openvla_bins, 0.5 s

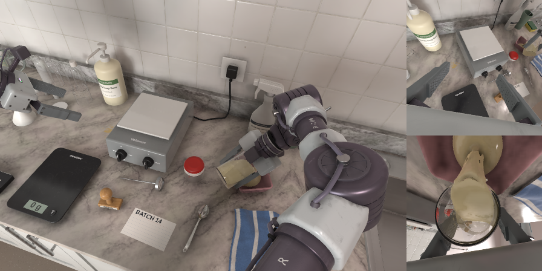R 78 108 710, -62 57 54, 50 81 -29, 68. L -348 -81 633, 53 17 83, 61 60 -51, 104. Camera 665, 4 -67 -74

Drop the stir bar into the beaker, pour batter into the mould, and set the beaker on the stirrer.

129 125 126 121 118 136 145 128 128 128 128 128 128 254
